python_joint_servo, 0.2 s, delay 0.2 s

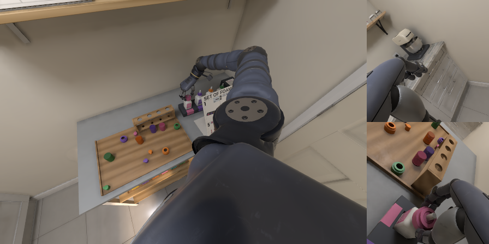R joints 69 79 -99 61 141 -67 -105, 421 -561 131, -2 -2 -100, 39 92 -3, 34, tips 14 20 124, 24 69 125, 7 70 125, -10 43 56, -22 42 51. L joints 46 110 -47 141 44 -56 78, 428 419 386, 32 11 -94, -88 -32 -34, 96, tips 15 12 123, 21 -106 124, 4 -106 125, -13 -107 122, -28 -104 102. Torso joints 852. Base. Head -54 55. Camera 92 -59 703, 34 -46 -82, -81 -59 0
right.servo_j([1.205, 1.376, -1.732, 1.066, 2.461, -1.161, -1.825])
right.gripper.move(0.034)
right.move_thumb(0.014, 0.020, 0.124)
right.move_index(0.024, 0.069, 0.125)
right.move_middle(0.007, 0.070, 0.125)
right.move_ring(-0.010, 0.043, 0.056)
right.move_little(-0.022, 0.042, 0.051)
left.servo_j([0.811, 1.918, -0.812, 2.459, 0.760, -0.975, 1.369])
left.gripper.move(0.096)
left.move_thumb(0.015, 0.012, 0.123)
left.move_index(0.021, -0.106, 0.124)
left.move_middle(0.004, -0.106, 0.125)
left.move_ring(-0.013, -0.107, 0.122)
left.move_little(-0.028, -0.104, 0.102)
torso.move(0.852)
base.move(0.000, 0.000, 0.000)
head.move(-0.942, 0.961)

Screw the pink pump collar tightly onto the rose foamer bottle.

right.servo_j([1.145, 1.589, -1.723, 1.459, 2.289, -0.555, -1.057])
right.gripper.move(0.019)
right.move_thumb(0.017, 0.041, 0.119)
right.move_index(0.023, 0.060, 0.123)
right.move_middle(0.006, 0.059, 0.122)
right.move_little(-0.021, 0.041, 0.052)
left.servo_j([0.811, 1.917, -0.809, 2.461, 0.761, -0.979, 1.369])
base.move(0.000, 0.000, -0.001)
head.move(-0.941, 0.961)
